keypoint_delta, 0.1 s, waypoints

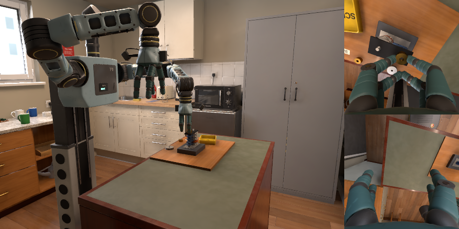R -67 54 701, 0 100 0, 27 0 96, 112, tips 19 -66 131, 19 66 131, -19 66 131, -19 -66 131. L 62 267 1070, 0 100 0, -13 0 -99, 15, tips 18 16 130, 19 -16 130, -19 -4 126, -19 5 126. Base. Camera 1253, 0 18 98, 100 1 0

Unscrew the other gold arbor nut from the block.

R500500500500499500500500500 L503498488514501518484501485t501472485i499540472m500527480r500473480 B500501500
